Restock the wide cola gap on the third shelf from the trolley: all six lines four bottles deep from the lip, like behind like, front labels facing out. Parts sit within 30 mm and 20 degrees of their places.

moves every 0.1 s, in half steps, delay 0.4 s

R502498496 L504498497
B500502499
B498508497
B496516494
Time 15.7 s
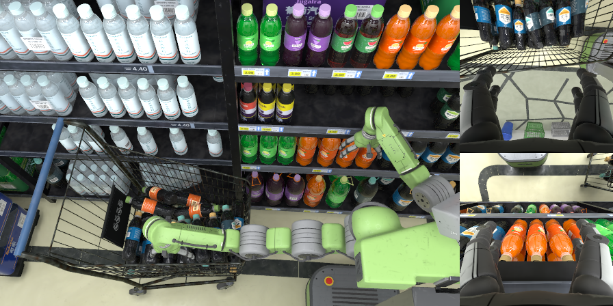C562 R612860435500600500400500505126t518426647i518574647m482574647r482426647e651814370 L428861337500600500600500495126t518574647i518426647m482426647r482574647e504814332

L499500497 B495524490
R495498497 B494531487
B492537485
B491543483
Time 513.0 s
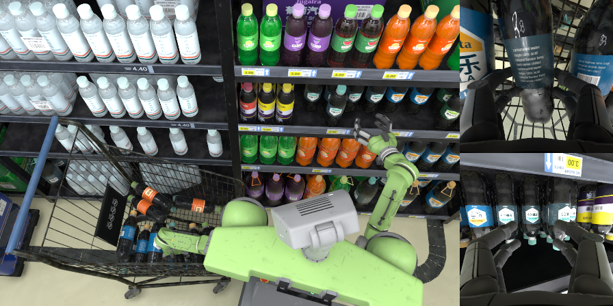C562 R607810439478526594403500477060t518462646i518538647m482537647r482463646e601850331 L412969362503600499599497510057t518532646i518459646m482464646r482537646e472864342

L498406499
L501420498
L501440498
L501466498
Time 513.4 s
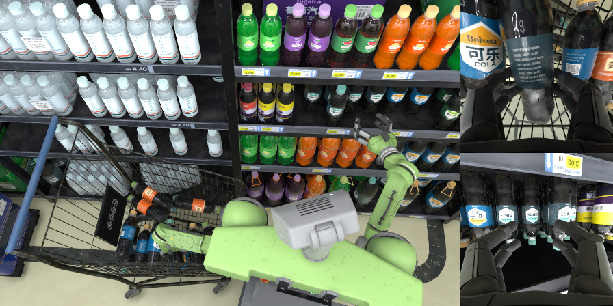C562 R608810439478526594403500477060t518462646i518538647m482537647r482463646e601850331 L412957362503600499599497510057t518532646i518459646m482464646r482537646e477863340

hold
hold
hold
hold
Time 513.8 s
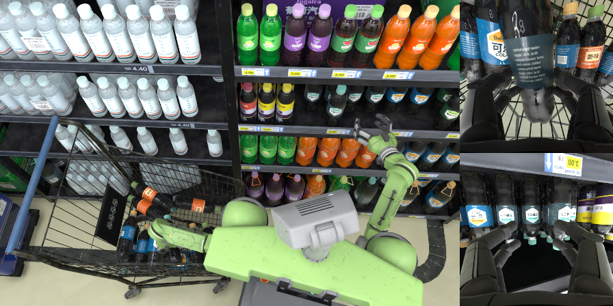C562 R608810439478526594403500477060t518462646i518538647m482537647r482463646e601850331 L412941362503600499599497510057t518532646i518459646m482464646r482537646e481859339

R498488491503492503500t500496500i500504500m500505500r500495500 L505482512509504498500
R492478483505482505500t500491500i500510500m500510500r500490500 L512464526518510495500
R484466475510470509500t500486500i500515500m500515500r500485500 L517444544529518491500
R478454467513460512500t500484500i500517500m500517500r500483500 L524430558538524490500
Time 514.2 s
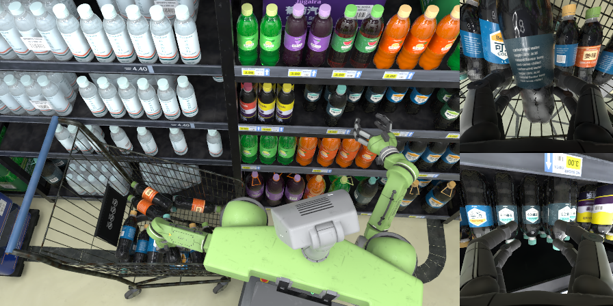C562 R608810439478526594403500477060t518462646i518538647m482537647r482463646e601850331 L412940362503600499599497510057t518532646i518459646m482464646r482537646e481859339

R474442458517452515500t500488500i500513500m500513500r500487500 L525412569542528489500
R473440453516448517500 L526402573544532491500
R475442454517448515500 L527396576545536494500
R478448459515454512500 L531396577543536495500
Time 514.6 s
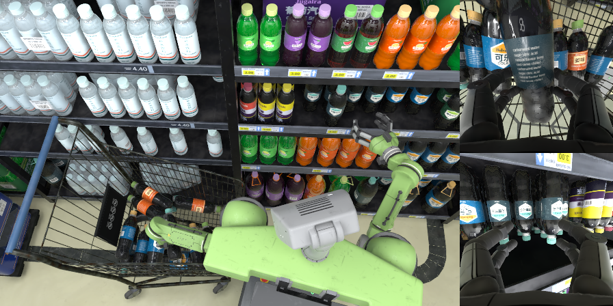C562 R604805436462520591407497462083t518450646i518549647m482549647r482451647e604848332 L414932370508599513600492500057t518532646i518459646m482464646r482537646e482856338

R483462471512466509500 L535398578540534496500
R489474480508478508500 L539400577536532495500
R493486488505488505500 L548404575533530492500e491480512
R498494493503494503500 L556408575530528489500
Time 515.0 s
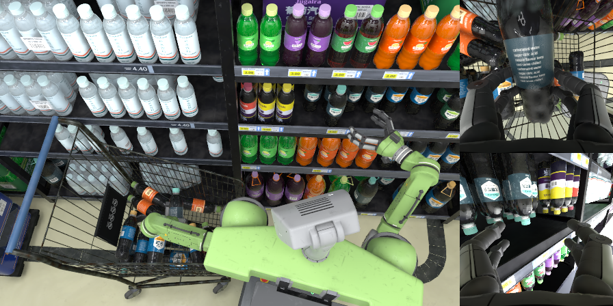C562 R598794428435507576424494435102t518441646i518559647m482559647r482441647e610845335 L419915384518592536597490477057t518532646i518459646m482464646r482537646e482853338

L567414574528528487500
L578416571525528484500
L588422563524528482500
Re500498500 L594426557522528479500e503492513
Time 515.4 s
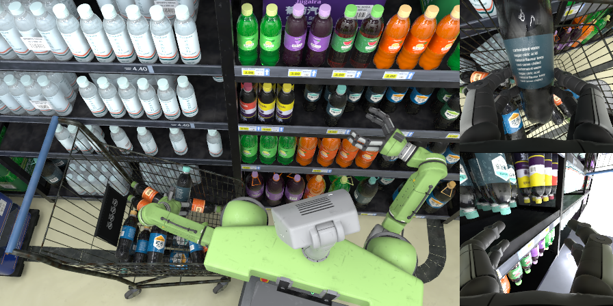C562 R595788423422498563437495422102t518441646i518559647m482559647r482441647e612843338 L428895401531580552589496454057t518532646i518459646m482464646r482537646e480848340

L601430548519530476500e505498514
L606432543516530478500e507500512
L610432536516530478500e511498511
Re500498500 L612434528515530477500e512508509
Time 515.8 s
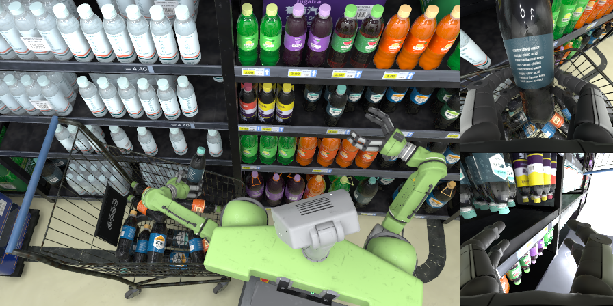C562 R595788423422497562438495422102t518441646i518559647m482559647r482441647e613843338 L446876418551565557576497435057t518532646i518459646m482464646r482537646e481843343

L614434523514530479500e514504510
L615436519512530480500e516496509
Re499496498 L618434516511530484500e516504511
L619436512512528487500
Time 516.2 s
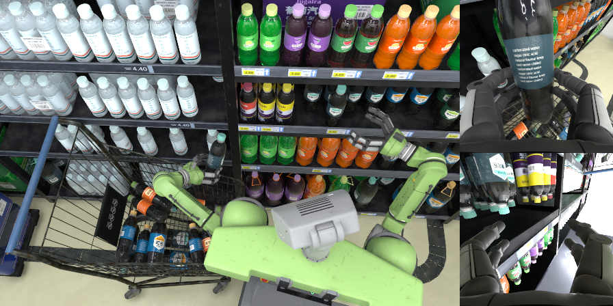C562 R595788423422497562438495422102t518441646i518559647m482559647r482441647e612843338 L469862426571549550560495420057t518532646i518459646m482464646r482537646e483843346

L620438508511528489500
L621436506511526489500
L621438506511524491500
L621438504513522491500
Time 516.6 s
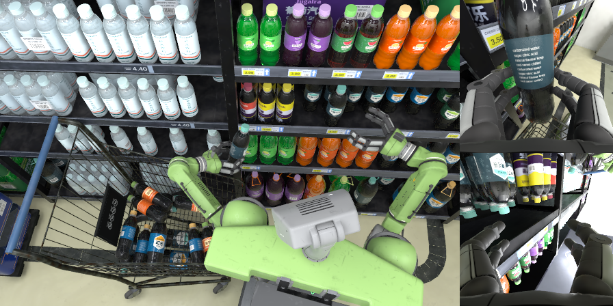C562 R595788423422497562438495422102t518441646i518559647m482559647r482441647e612843338 L493850430585537537541496409057t518532646i518459646m482464646r482537646e486844348

L621440504513520491500
L622442502513518489500
L622442500514516487500
L623444498512514485500
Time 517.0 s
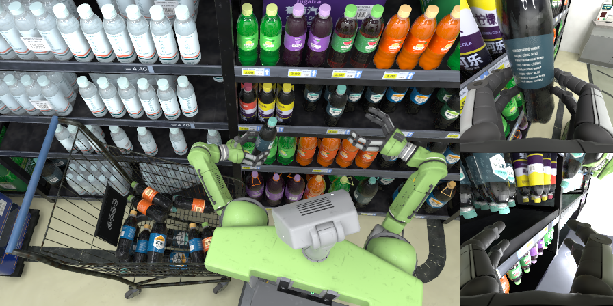C562 R595788423422497562438495422102t518441646i518559647m482559647r482441647e612842338 L516839432592530525526501403057t518532646i518459646m482464646r482537646e489843349

L623448498509510482500
R499498496 L623452498508508479500
L615460496506506477500
L603466495504506478500
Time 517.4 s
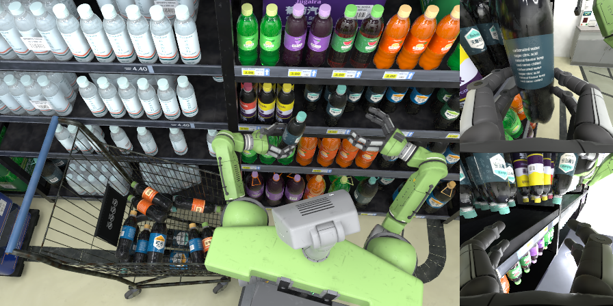C562 R595788423422497562438495422102t518441646i518559647m482559647r482441647e612842338 L544826433597521513512509401057t518532646i518459646m482464646r482537646e494843354

L576476494501504482500
L551482495501500488500
L526490497500500492500
L509494496
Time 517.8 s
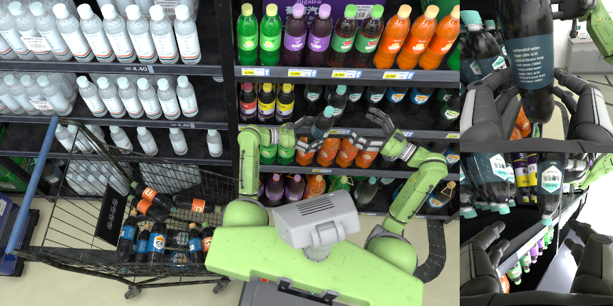C562 R595788423422497562438495422102t518441646i518559647m482559647r482441647e612842338 L567818433599509508507513401057t518532646i518459646m482464646r482537646e498844357

hold
hold
hold
hold
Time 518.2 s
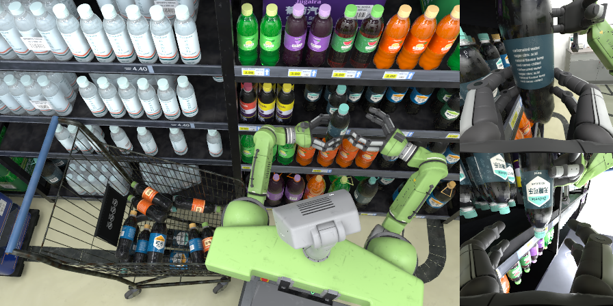C562 R595788423422497562438495422102t518441646i518559647m482559647r482441647e612842338 L579814432600500506506513401057t518532646i518459646m482464646r482537646e501845359

hold
R497498497
L497496497
hold
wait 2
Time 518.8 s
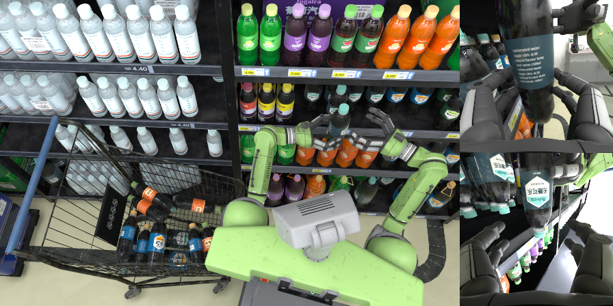C562 R595788423422497562438495422102t518441646i518559647m482559647r482441647e612842338 L579814432600499506506512401057t518532646i518459646m482464646r482537646e501845359

R478498506504504499500t500508500i500495500m500495500r500505500
R458498518506508500500t500514500i500490500m500490500r500511500
R450500526506508500500i500489500m500489500r500512500
R453498527i500489500m500489500r500512500
R462498525502502501500i500489500m500489500r500512500 L499496498
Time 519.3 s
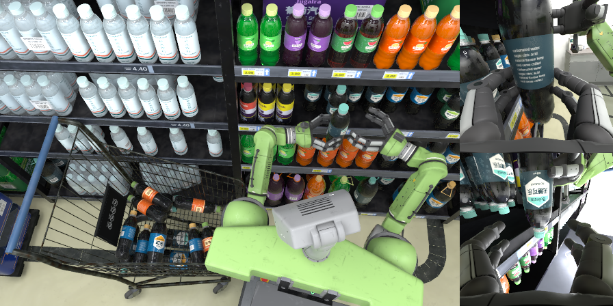C562 R595788423422497562438495422102t518441646i518559647m482559647r482441647e612843338 L579814432600499506506512401057t518532646i518459646m482464646r482537646e501845359

R471498521t500503500i500488500m500488500r500512500
R484498512t500505500i500488500m500488500r500512500
Rt500507500i500488500m500488500r500512500
Rt500510500i500501500m500488500r500512500
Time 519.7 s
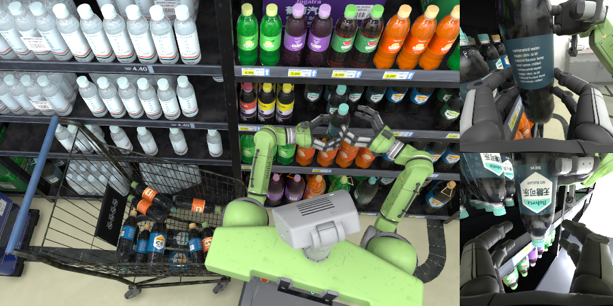C562 R586788428425495565435498424077t518454646i518548647m482547647r482454647e607844338 L579814432600499506506512401057t518532646i518459646m482464646r482537646e501845359

Rt500512501m500488500r500512500
R499498498t500512501m500487500r500512500
Rt500498500m500487500r500512500
Rt500507498i500487498m500489496r500508497
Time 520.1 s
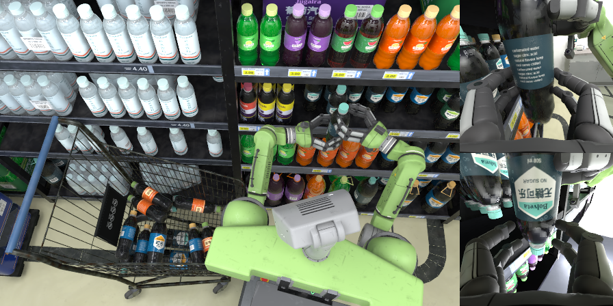C562 R582788432425495566434498425060t518461646i518537647m482531647r482470647e606844340 L579814432600499506506512401057t518531646i518459646m482464646r482537646e501845359

Rt500523492i500467491m500471485r500524487
Rt500536485i500452481m500457473r500539474
Rt500539483i500450478m500456471r500541472
Rm500457473 Lm500551477r499450478
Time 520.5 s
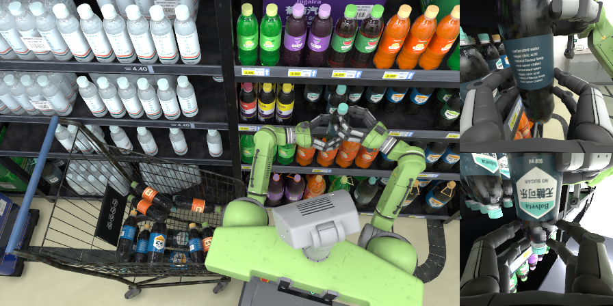C562 R582787432425495566434498425058t518465647i518540647m482523648r482482647e606844340 L579814432600499506506512401057t518531646i518459646m482464646r482537646e501845359

Rt500537484r500538474
R499500498i500450478m500457473r500538475
R499498498
R499494496
R499492496
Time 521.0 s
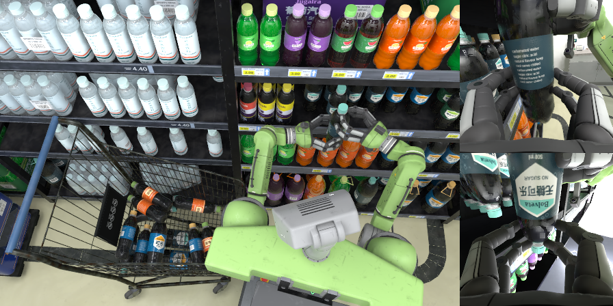C562 R582787432425494566434499425052t519469646i518536646m482520646r482485645e606844340 L579815432600499506506512401056t518531646i518459646m482465646r482537646e501845358

hold
hold
R499496498
hold
Rt499529489i500461486m500467482r500529483
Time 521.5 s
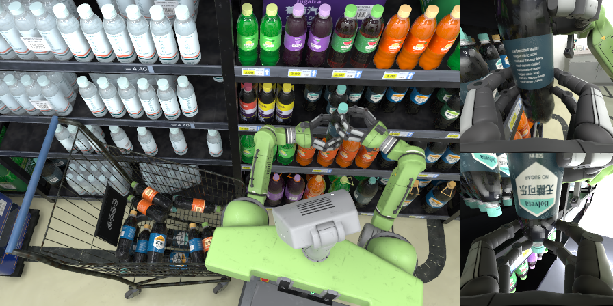C562 R582786432425494566434499425051t520469646i518536646m482519646r482486645e606844340 L579814432600499506506512401056t518531646i518459646m482465646r482537646e501845359

Rt499510498i500486498m500488496r500510496
Rt500499500i500501500m500501500r500499500
Rt500499500i500501500m500502500r500498500
Rt500499500i500501500m500503500r500497500
Rt500498500i500501500m500503500r500496500
Rt499495500i500505500m500507500r500492501
Rt499493500i500507500m500515500r500484501
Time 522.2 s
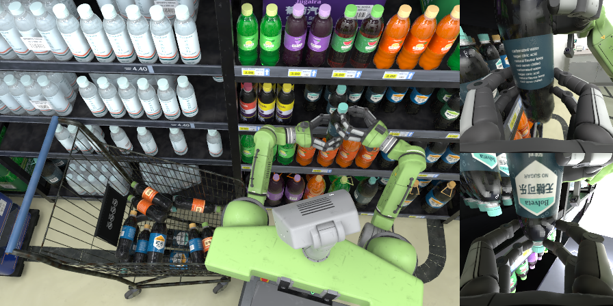C562 R582786432425494566434499425055t520467646i518538646m482519646r482486644e606844340 L579814432600499506506512401056t518531646i518459646m482464646r482537646e501845359

Rt499496501i500505501m500514501r500482502
Rt499500500i500501500r500486501
Rt499503500i500497500
Ri500495500m500502500
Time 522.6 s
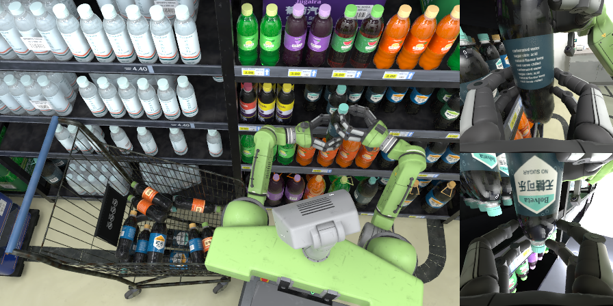C562 R582786432425495566434498425062t520463646i518541646m482525646r482480645e606843341 L579814432600499506506512401056t518532646i518459646m482464646r482537646e501845359

Rt500501500i500495500r500498500
R494504500i500495500
R491506504498500499500
R491504504
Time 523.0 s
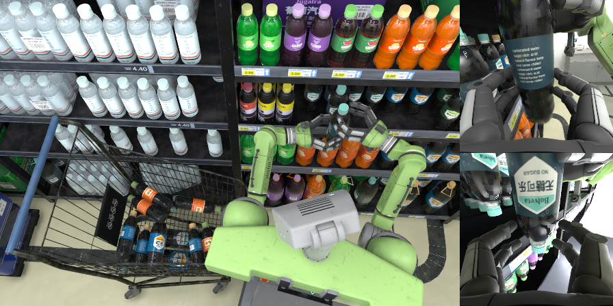C562 R582786432425495566434498425064t518462646i518542646m482537647r482464646e606844341 L579814432600499506506512401056t518532646i518459646m482464646r482537646e501845359

hold
R499500498i500497500
hold
Rt500503500i500499500m500497500r500503500
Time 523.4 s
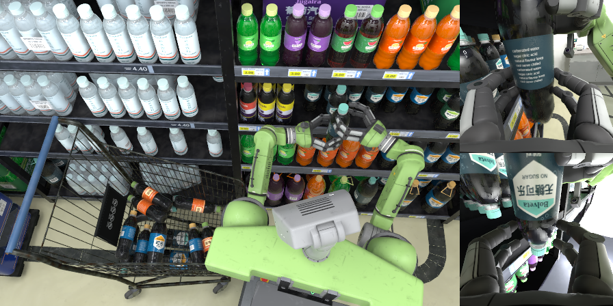C562 R581787433425495566434498425061t519462646i518539646m482537647r482463646e606844341 L579814432600499506506512401056t518532646i518459646m482464646r482537646e501845359

R501500498502502501500t500508500m500492500r500508500
R501502498t500512500i500500501m500488500r500512500
R501502498502502501500t500498500m500488500r500512500
Ri500499500m500488500r500512500
R499498498i500500499m500500499r500511500
R499496498m500502499r500511500
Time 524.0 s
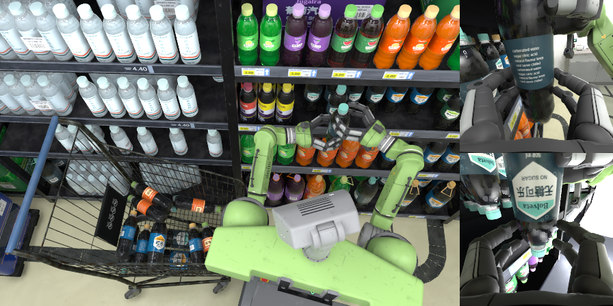C562 R581787433425495566434498425059t519466647i518541647m482533647r482468646e605844340 L579814432600499506506512401056t518532646i518459646m482464646r482537646e501845359

R499492498t500515497i500480497m500480493r500515494
R499490496t500530491i500459488m500460482r500531482
Rt500537485i500447478m500451470r500541470
Ri500449479m500454472r500540472
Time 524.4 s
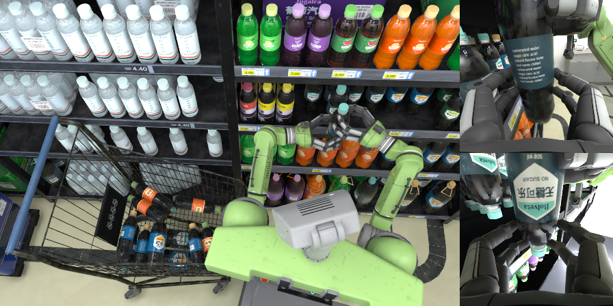C562 R581787433426494567433498425063t519463647i518542647m482526647r482481647e605844340 L579814432600499506506512401056t518532646i518459646m482464646r482537646e501845359

R499496498m500456473
Rm500456474r500539474
L499500498t500473490i499541487m499540486r499460486
Lt500491498i500515498m500515498r500485498
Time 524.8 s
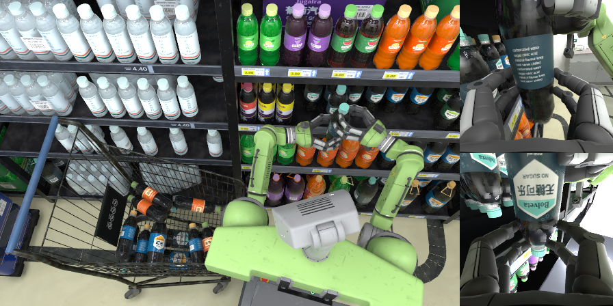C562 R581786433426495567433498426055t519468646i518538646m482521645r482485645e606844341 L579814432600499506506512401056t518532646i518459646m482465646r482537646e501845359

Lt500501500i500500501m500500501r500500501
Lt500501500i500499500m500499500r500501500
Lt500501500i500499500m500499500r500501500
Lt500501500i500499500m500499500r500501500
Lt500506500i500496500m500496500r500504500
Lt500515500i500489500m500489500r500511500
Lt500518500i500485500m500485500r500515500
Lt500518500i500484500m500483500r500517500
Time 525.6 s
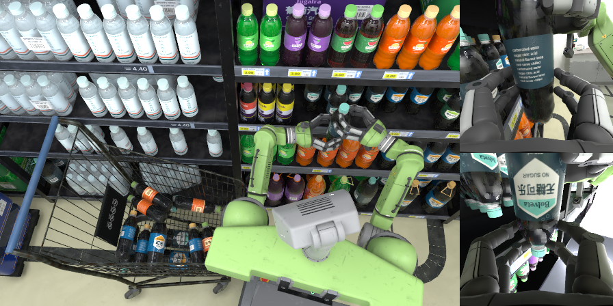C562 R581786433426495567433498426054t519468646i518538646m482521645r482485645e606844341 L579814432600499506506512401063t518535646i518456647m482461647r482540647e501845359

Lt500516500i500484500m500483500r500517500
Lt500517500i500485499m500483499r500517499
Lm500486499r500513499
Lt500508500i500496500r500507500
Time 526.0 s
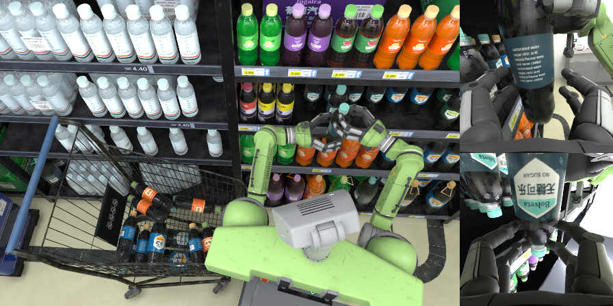C562 R581786433426495567433498426054t519468646i518538646m482521645r482485645e606844341 L579814432600499506506513401092t518551647i518443647m482449647r482553647e501845359

Lr500502500
Rr500538475
Li500501500
hold
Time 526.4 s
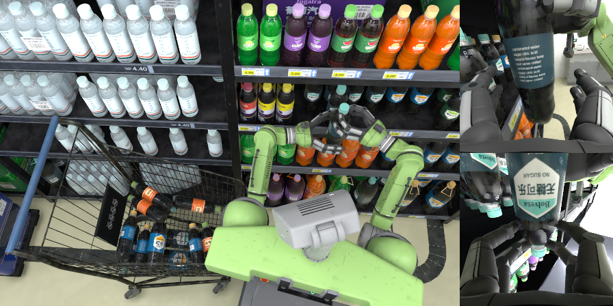C562 R581786433426495567433498426054t519468646i518538646m482521645r482485645e606844341 L579814432600499506506513401126t518571647i518426646m482429646r482573646e501845359

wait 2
L495498496
L478498496
L456498494
L432498492
R501496496 L413498491
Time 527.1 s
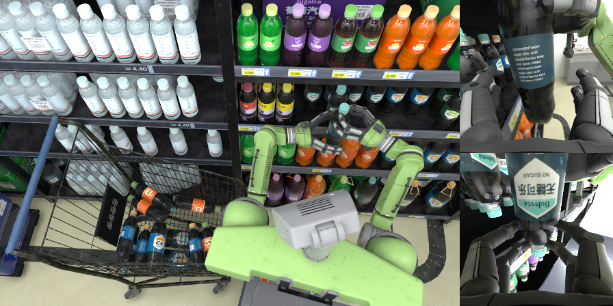C562 R581786433426495567433498426054t519468646i518538646m482521645r482485645e606844341 L579814432600499506506513401126t518573647i518427647m482427646r482573646e501845359

R518498495500508500500 L400496496496498505500
R538500496498520499500 L392492500493494511500
R558496499497534497500 L382488499489490516500
R573486505497544495500i501450479m501456474r501538476 L372488498488486520500
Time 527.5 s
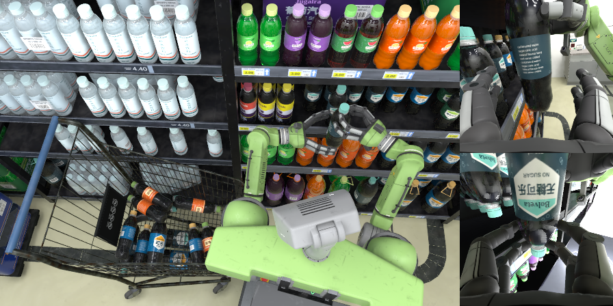C562 R581786433426495567433498425054t519468646i518538646m482521645r482485645e606844341 L568814431600499507507513401126t518573647i518427647m482427646r482573646e497845356

R591478510497552495500 L368490497488480522500
R602476515495556495500 L369494495486474521500
R601484519495560496500 L369496493486468521500
R590496520498560499500 L368498491488464520500
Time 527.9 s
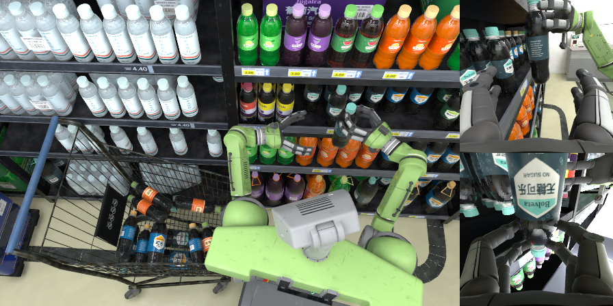C562 R591786434438497579421498438054t519468646i518538646m482521645r482485645e606845337 L545813432599508512512508401126t518573647i518427647m482427646r482573646e492842356

R561516512500556500500 L368502489488460520500
R531528506502550501500 L370508490488458520500
R512524518504536499500 L370516490490456520500
R505512541502520499500 L372526490491458518500
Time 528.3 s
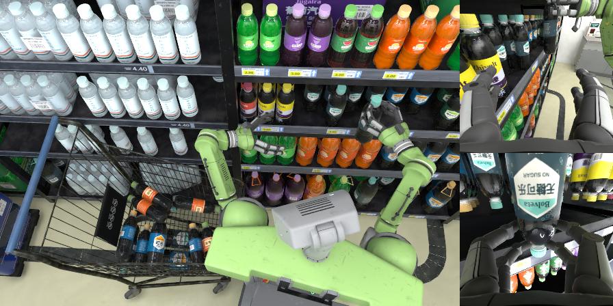C562 R610783437469501595405499469054t519468646i518538646m482521645r482485645e607843336 L521813432594522527527502404126t518573647i518427647m482427646r482573646e487839354

R505504557i501450479m501457474r501537477 L376536491487460517500
R505500564 L378544490485462517500
R503500565 L384552485484466514500
R503500559 L386558477484468512500
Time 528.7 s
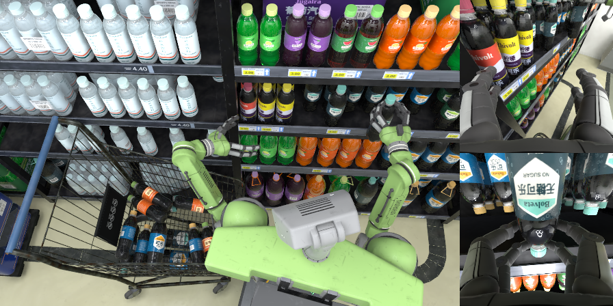C562 R620788441502500600400500502054t519468646i518538646m482521645r482485645e601848333 L493815431578537551554501416126t518573647i518427647m482427646r482573646e483836350

R500518539 L390566470481468509500
R499536518 L396570463479468507500
R499546504 L402574457478468504500
R501540496502502501500 L408578450476468504500
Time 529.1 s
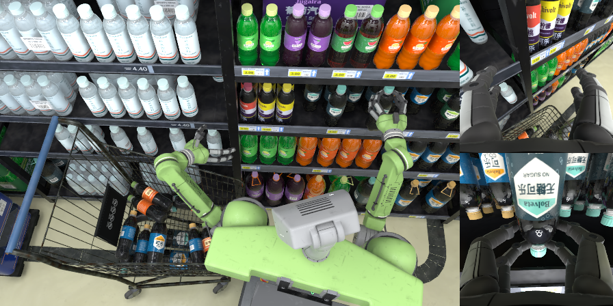C562 R621789456506500600400500506054t519468646i518538646m482521645r482485645e602844343 L464826429556551565576500435126t518573647i518427647m482427646r482573646e479836347

R502532494i501450478m501457474r501537477 L411580445476468504500
R501524496 L412578441476468504500
R499510496 L416576436474468505500
R501510498i501450478m501457474r501537477 L419572432471470509500
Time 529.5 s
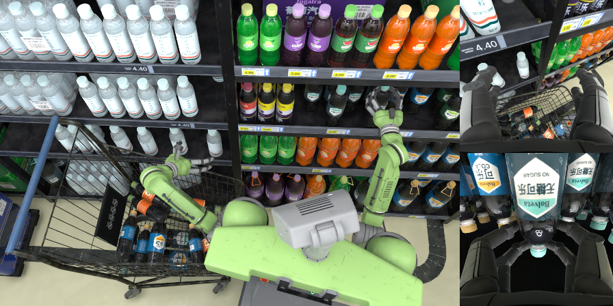C562 R621796461506500600400500506054t519468646i518538646m482521645r482485645e601847342 L445839423540561568587496452126t518573647i518427647m482427646r482573646e477838345

Ri501450478m501456474r501537477 L427564433473474509500
Ri501450478m501456474r501537478 L436552437475478510500
Ri501450478m501456474r501537478 L453538450479484507500
Ri501450478m501457474r501537477 L468524464484488504500
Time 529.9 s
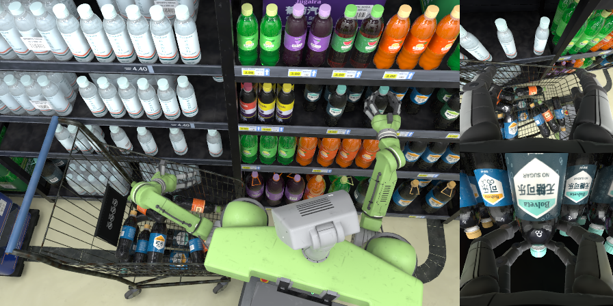C562 R621800460506498600400500506054t519468646i518538646m482521645r482485645e600850340 L424858409522575562597491476126t518573647i518427647m482427646r482573646e475842342

Ri501450478m501457474r501537477 L484512481491494504500
Ri501450478m501457474r501537477 L494504492
Ri501450478m501457474r501537477 L499500496
Ri501450478m501457474r501537477 L501498498
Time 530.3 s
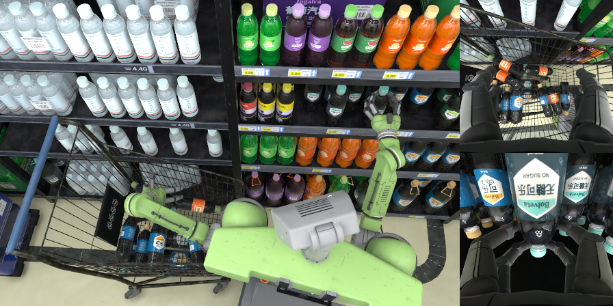C562 R621800460506498600400500506054t519468646i518538646m482521645r482485645e600850340 L411869397511585552599493491126t518573647i518427647m482427646r482573646e472844342

Ri501450478m501457474r501537478
Ri501450478m501457474r501537478
Ri501450478m501457474r501537478
Ri501450478m501457474r501537478
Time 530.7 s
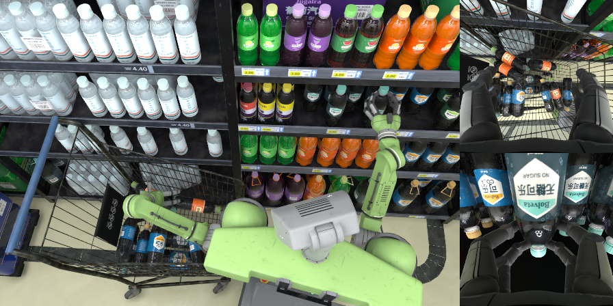C562 R621800460506498600400500506054t519468646i518538646m482521645r482485645e600850340 L410870395509586549600494493126t518573647i518427647m482427646r482573646e472844342

Ri502450478m501457474r501537478 L502498499
Ri502451478m501457474r501537478 L504498499
Ri502451478m501457474r502537478
Ri502451478m501457474r502537478
Ri502451478m501457474r502537478
Ri502451478m501457474r502537478
R502504501i502451478m502457474r502537478
